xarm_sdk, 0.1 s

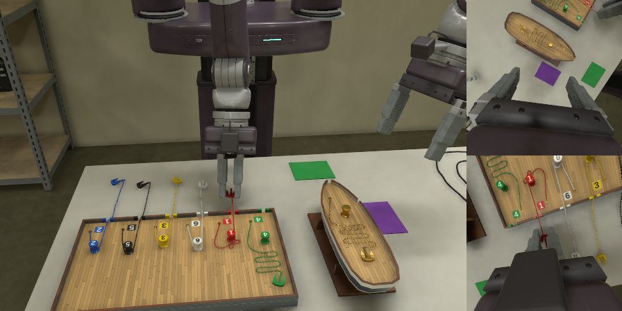R 440 -33 39, 42 -3 -91, -9 -100 0, 18. L 501 257 181, 19 -33 -93, -92 -38 -5, 94. Camera 1048 -43 493, -85 2 -52, 3 100 0
right.set_servo_cartesian([439.7, -32.8, 39.4, -179.8, -24.6, -5.2])
right.set_gripper_position(159)
left.set_servo_cartesian([500.9, 256.5, 181.4, -176.9, -22.0, -69.0])
left.set_gripper_position(850)

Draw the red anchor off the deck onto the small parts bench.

right.set_servo_cartesian([389.3, -30.9, 29.1, -179.9, -23.0, 0.8])
right.set_gripper_position(106)
left.set_servo_cartesian([500.9, 256.6, 181.3, -176.8, -21.9, -69.0])
